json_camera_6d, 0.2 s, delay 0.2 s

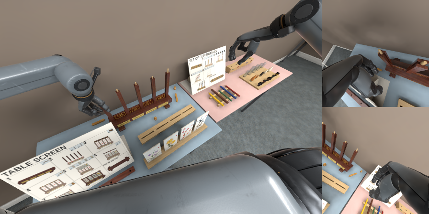R 338 -214 478, 0 57 82, -53 -69 49, 20, tips 17 29 124, 25 65 125, 6 65 125, -13 40 67. L -280 18 521, 39 53 75, 92 -16 -37, 37, tips 16 -20 124, 26 -74 125, 6 -74 125, -13 -40 66. Base. Head -12 55. Camera 723, 0 -57 -82
{"right": {"position": [0.338, -0.214, 0.478], "rotation": [-0.846, 0.438, -0.303, -0.533, -0.692, 0.488], "gripper": 0.020, "thumb": [0.017, 0.029, 0.124], "index": [0.025, 0.065, 0.125], "middle": [0.006, 0.065, 0.125], "ring": [-0.013, 0.040, 0.067]}, "left": {"position": [-0.280, 0.018, 0.521], "rotation": [0.078, -0.833, 0.547, 0.917, -0.156, -0.367], "gripper": 0.037, "thumb": [0.016, -0.020, 0.124], "index": [0.026, -0.074, 0.125], "middle": [0.006, -0.074, 0.125], "ring": [-0.013, -0.040, 0.066]}, "base": [0.000, 0.000, 0.000], "head": [-0.208, 0.960]}

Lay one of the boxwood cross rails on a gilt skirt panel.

{"right": {"position": [0.339, -0.214, 0.478], "rotation": [-0.846, 0.439, -0.304, -0.534, -0.692, 0.487], "gripper": 0.020, "thumb": [0.017, 0.028, 0.124], "index": [0.025, 0.065, 0.125], "middle": [0.006, 0.066, 0.125], "ring": [-0.013, 0.040, 0.067]}, "left": {"position": [-0.315, 0.037, 0.527], "rotation": [-0.368, -0.711, 0.600, 0.815, -0.557, -0.159], "gripper": 0.037, "thumb": [0.016, -0.020, 0.124], "index": [0.026, -0.074, 0.125], "middle": [0.006, -0.075, 0.125], "ring": [-0.013, -0.041, 0.066]}, "base": [0.000, 0.000, 0.000], "head": [-0.209, 0.960]}
